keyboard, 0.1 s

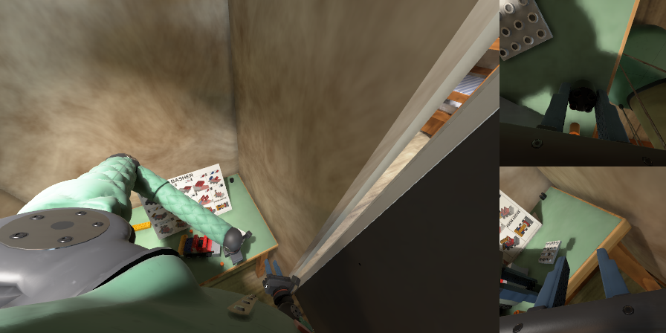R 95 840 218, -18 39 90, 89 45 -1, 35. L -72 885 262, 0 100 0, 40 0 -92, 30. Base. Head 25 45. Camera 914, 0 71 70, 100 0 0

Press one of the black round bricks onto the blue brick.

L> a18 r18 s5 k2 e2 x30
